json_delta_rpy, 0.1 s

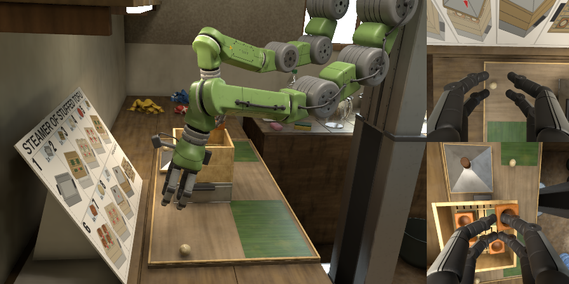R 502 31 1017, -11 -16 -98, -99 1 11, 2, tips 18 -8 147, 18 10 148, -18 6 146, -18 -7 146. L 634 399 941, 30 0 -95, -1 -100 0, 31, tips 18 24 147, 18 -24 147, -18 -23 147, -18 23 147. Base. Camera 643 1201 1369, -11 -93 -34, -99 11 4

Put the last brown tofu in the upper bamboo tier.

{"right": {"position": {"x": 4.5, "y": 5.4, "z": -13.4}, "rotation": {"roll": -0.2, "pitch": 0.1, "yaw": 0.2}, "grip": 0.00}}
